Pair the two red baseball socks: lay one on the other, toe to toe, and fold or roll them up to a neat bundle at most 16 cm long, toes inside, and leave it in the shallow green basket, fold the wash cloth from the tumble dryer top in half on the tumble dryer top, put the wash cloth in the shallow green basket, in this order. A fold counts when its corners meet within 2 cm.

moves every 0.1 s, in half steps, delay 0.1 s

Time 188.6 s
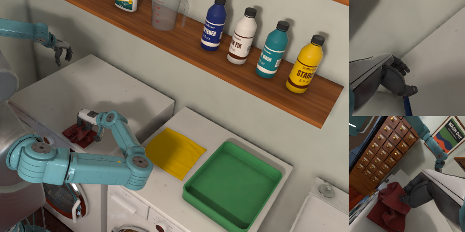C542 R440765505464591523425457550001t514535624i522551626m504551628e502723420 L400749599501600500454500411046t515483625i521423625m504422625e323685546

R514510492t502508497i499499498m500508499
R505498497t501484501i500522500m500523498
R504494498t501477501i499527500m502524499
R504494498t501474500i499527498m502518498
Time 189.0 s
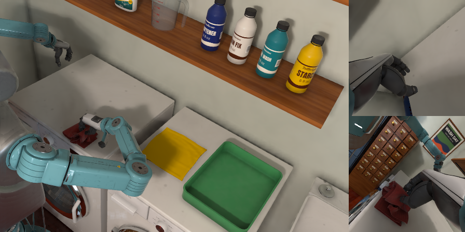C542 R443767504462589525425454548018t515530624i521562626m502565626e502725416 L400749599501600500454500411046t515483625i521423625m504422625e324684546

R504494498t500487500i500514499m502512499
R503494496t500497500i500504500m501506500
R503492496t500502500i500499500m500502500
R504478498495508496500t500497500i500503500m500505500
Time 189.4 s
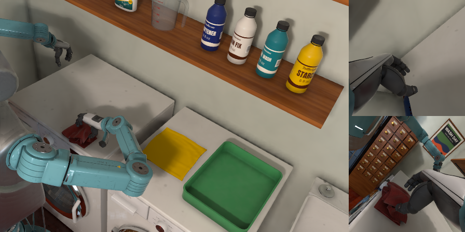C542 R443766503462589524425455548054t515512624i521581625m504580625e502725415 L400749599501600500454500411046t515483625i521423625m504422625e324685546

R504456498490522490500t500490500i500510500m500510500
R499446498488530486500t500485500i500515500m500515500
R496450500489532488500t500483500i500517500m500517500
R492464502488534491500t500483499i500515499m500517500
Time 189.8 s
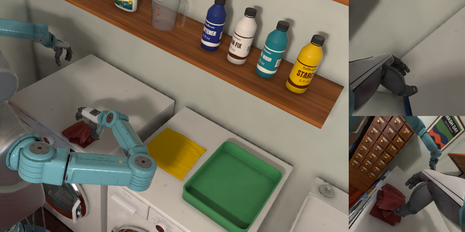C542 R444757503473593524431464562076t515502625i521593626m504592625e505715414 L400749599501600500454500411046t515483625i521423625m504422625e324684546

R489480506487536493500
R484490509487536493500i500504499
R483494511487536493500
R484496513488536495500
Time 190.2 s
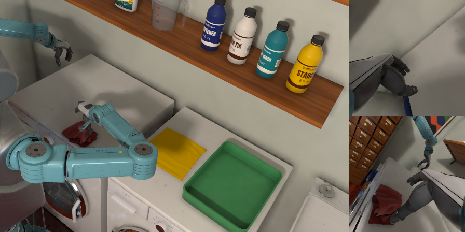C542 R442753504484597521447474581096t515488623i521605624m504606625e506704417 L400749599501600500454500411046t515483625i521423625m504422625e324685546

R486496512488538495500e491502539
R485496510488538495500e488502545
R484496513490538494500e485498552
R486498512490536494500
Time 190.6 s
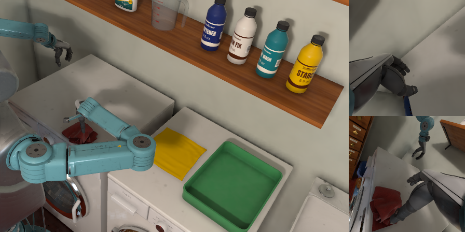C542 R439752506493599515470483594096t515488623i521606624m504606625e504704425 L400749599500600500454500411046t515483625i521423625m504422625e324685546

R487500509488536495500
R491504505490536499500
R496508505493538499500
R498510501496538500500
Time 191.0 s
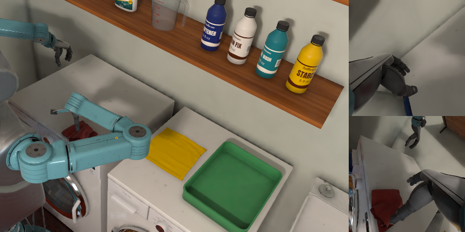C542 R437753507499600509496491600096t515488623i521606624m504606625e500704436 L400749599501600500454500411046t515483625i521423625m504422625e324685546

R498512501496538500500
R500512500494538501500
R500512500494538501500e475500538
R500512500494538501500e476502536
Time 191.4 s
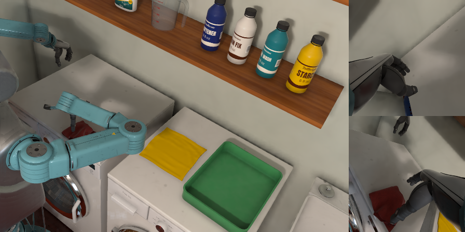C542 R437755507500600505525495597096t515488623i521606624m504606625e496706443 L400749599501600500454500411046t515483625i521423625m504422625e324685546

R499510503494538501500
R498510501496536500500
R500512500496536500500
R500508500496528500500
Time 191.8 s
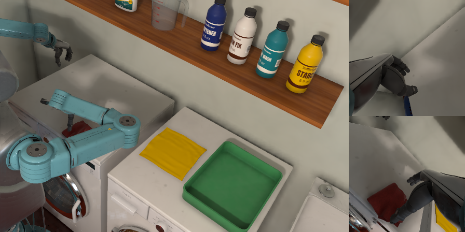C542 R437758507500600501550499587096t515488623i521606624m504606625e490708451 L400749599501600500454500411046t515483625i521423625m504422625e323685546

hold
hold
R500502500500500500500
R498502501
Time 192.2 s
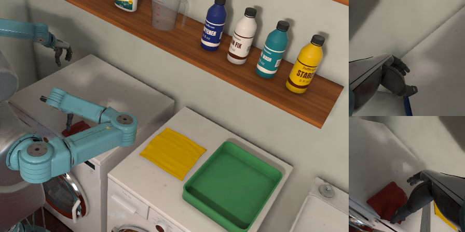C542 R437758507500600500558500581096t515488623i521606624m504606625e488709453 L400749599501600500454500411046t515483625i521423625m504422625e324685546

R496500502 B500499500
R493500504 B501497500
R491500505 B501495500
R489500506 B501493500
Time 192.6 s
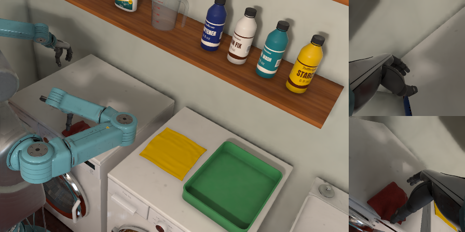C542 R436758508500600500558500581096t515488623i521606624m504606625e488709454 L400749599501600500454500411046t515483625i521423625m504422625e324685546

R485500506 B502492500
R481500508 B502491500
R481500510 B502489499
R478500510 B502488499
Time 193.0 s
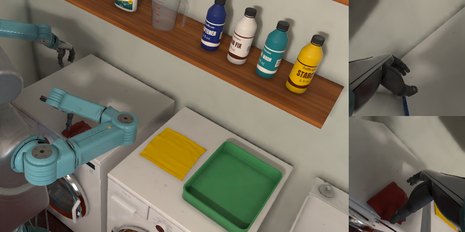C542 R437758508500600500558500581096t515488623i521606624m504606625e488710455 L404749597501600500454500411046t515483625i521423625m504422625e327685545

R475500509e479494520 B503487500
R473500513 B503487500
R471500513 B503486500
R471500513 B503485500
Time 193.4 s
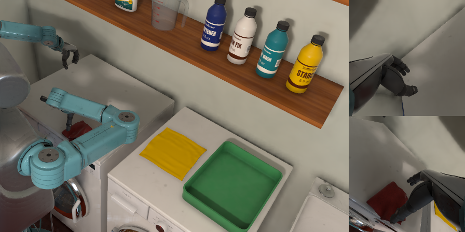C542 R437758508500600500558501581096t515488623i521606624m504606625e489709457 L410749595501600500454500411046t515483625i521423625m504422625e333685542

R470500512 B503484500
R471500513 B503484499
R471500513 B504484499
R469500514 B504484500
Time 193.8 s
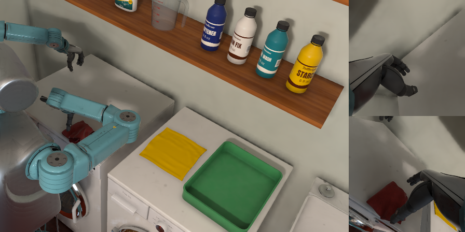C542 R437758507500600500558500581096t515488623i521606624m504606625e490710458 L417749592501600500454500411046t515483625i521423625m504422625e341685539

R469500514 B503484500
R471500513 B503485500
R472498511 B503486499
R473500513 B503486499
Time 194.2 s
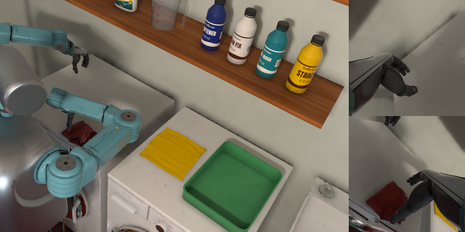C542 R437758508500600500558500581096t515488623i521606624m504606625e490710459 L423749589501600500454501411046t515483625i521423625m504422625e346685537

R474500512 B503486500
R476500511e477494512 B502487500
R478500510 B502489500
R480500509 B502490500
